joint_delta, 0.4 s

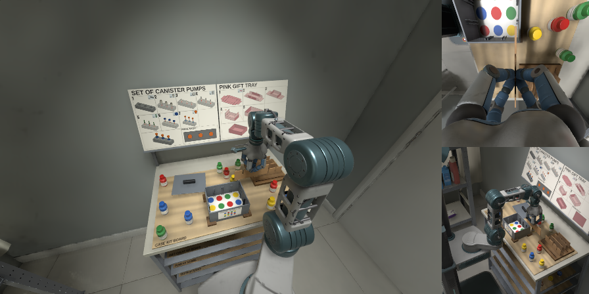R joints 39 -39 -4 110 8 73 37, 494 -122 188, 1 -4 -100, 71 -70 3, 4, tips 0 -11 156, 12 0 157, 0 12 157, -12 0 156. Torso joints 578. Base. Camera 25 143 705, 78 -18 -60, -22 -97 0

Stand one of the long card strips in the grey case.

R404441436571507503648496t500513492i480500487m500480487r520500487 B500500500
